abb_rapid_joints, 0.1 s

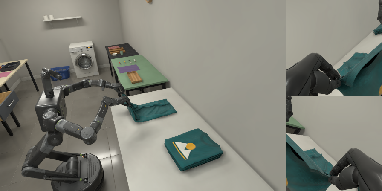R joints 80 41 -64 105 33 -56 51, 632 -107 1010, 50 17 -85, 81 26 53, 1, tips 13 36 125, 17 51 126, 5 52 126, -13 46 122, -28 50 110. L joints 83 44 -68 106 33 -54 53, 633 122 1012, 51 -16 -84, -80 26 -54, 0, tips 15 -37 125, 21 -52 126, 5 -53 126, -13 -46 122, -27 -49 110. Torso joints 224. Base. Camera 447 -1376 1817, 22 84 -50, 95 -29 -7
T_ROB_R: MoveAbsJ [79.9,40.7,-64.4,105.3,32.7,-56.5,50.5], vmax, fine, tool0;
T_ROB_R: g_MoveTo 0.5;
T_ROB_R: Set_thumb [13.0,36.1,125.3];
T_ROB_R: Set_index [16.8,51.0,125.5];
T_ROB_R: Set_middle [4.7,52.2,126.4];
T_ROB_R: Set_ring [-12.6,46.4,122.0];
T_ROB_R: Set_little [-28.0,49.5,109.6];
T_ROB_L: MoveAbsJ [83.0,43.8,-68.5,105.7,33.2,-53.9,53.1], vmax, fine, tool0;
T_ROB_L: g_MoveTo 0.2;
T_ROB_L: Set_thumb [15.4,-36.9,125.2];
T_ROB_L: Set_index [21.4,-51.5,126.0];
T_ROB_L: Set_middle [4.5,-52.7,126.4];
T_ROB_L: Set_ring [-12.6,-46.4,122.0];
T_ROB_L: Set_little [-27.2,-49.1,109.6];
Set_torso [224.0];
Set_base [0.0,0.0,0.0];

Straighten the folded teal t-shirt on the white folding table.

T_ROB_R: MoveAbsJ [76.0,42.9,-64.4,110.8,28.7,-57.6,53.8], vmax, fine, tool0;
T_ROB_R: g_MoveTo 0.0;
T_ROB_R: Set_thumb [17.0,61.9,115.6];
T_ROB_R: Set_index [19.1,35.8,119.5];
T_ROB_R: Set_middle [4.9,44.5,122.5];
T_ROB_R: Set_ring [-12.6,47.2,122.0];
T_ROB_R: Set_little [-27.9,49.5,109.6];
T_ROB_L: MoveAbsJ [79.1,46.1,-68.4,111.3,28.9,-55.0,56.5], vmax, fine, tool0;
T_ROB_L: g_MoveTo 0.0;
T_ROB_L: Set_thumb [17.8,-60.8,115.4];
T_ROB_L: Set_index [19.8,-38.3,120.9];
T_ROB_L: Set_middle [4.6,-45.1,122.6];
T_ROB_L: Set_little [-27.1,-49.1,109.6];
Set_base [-0.1,0.0,0.0];
